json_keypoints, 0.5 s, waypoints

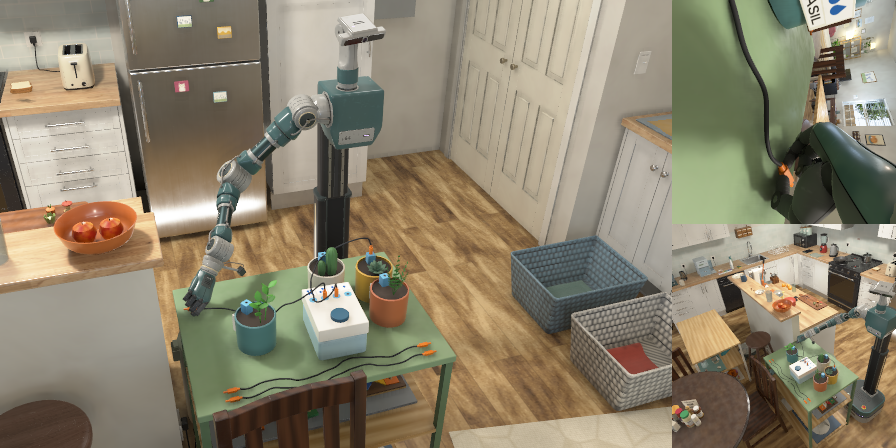R 413 -656 0, -10 -59 -80, 98 -18 1, 1, tips 17 34 106, 18 58 107, 6 43 68, -10 40 60, -21 40 55. Base. Camera 2091 -749 1374, -80 28 -54, 32 95 2
{"arm": {"points": [425.6, -585.3, 96.6, 403.0, -654.1, 0.3, 423.8, -657.9, 0.5], "thumb": [17.2, 34.4, 106.0], "index": [18.5, 57.7, 107.2], "middle": [6.3, 43.4, 68.3], "ring": [-9.6, 39.9, 60.4], "little": [-20.7, 39.5, 54.7]}, "base": [0.0, 0.0, 0.000]}

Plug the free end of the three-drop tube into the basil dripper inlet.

{"arm": {"points": [426.2, -592.6, 115.9, 403.2, -653.4, 14.5, 422.8, -657.6, 14.6], "thumb": [21.6, 61.5, 87.1], "index": [23.8, 34.5, 89.2], "middle": [6.3, 44.5, 64.4], "ring": [-9.7, 39.9, 58.0], "little": [-21.1, 40.5, 52.4]}, "base": [0.0, 0.0, 0.001]}
